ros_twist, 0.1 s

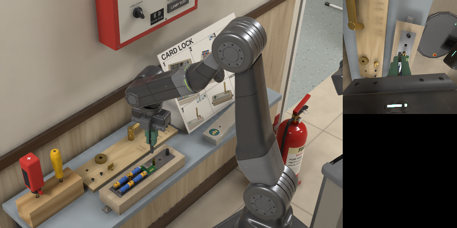R 457 109 133, 0 0 -100, -90 -44 0, 7. Base. Camera -528 786 1204, 62 -47 -63, -60 -80 1

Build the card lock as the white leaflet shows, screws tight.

twist: {linear: {x: -0.037, y: -0.058, z: -0.057}, angular: {x: 0.02, y: -0.01, z: -0.68}}
gripper: {position: 0.000}
cmd_vel: {linear: {x: 0.000, y: 0.000}, angular: {z: 0.00}}
